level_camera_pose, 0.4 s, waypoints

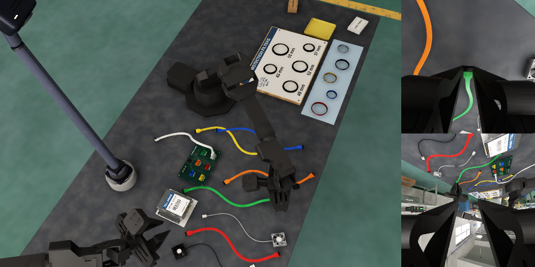R -171 997 338, 64 56 53, -64 1 77, 29. L 154 1197 495, -4 100 2, -2 2 -100, 13. Camera 1234, -6 85 53, 100 7 0
R457749335564556553436501577029 L538799374496600502498502400013

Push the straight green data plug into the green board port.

L532791376542591498495500400004
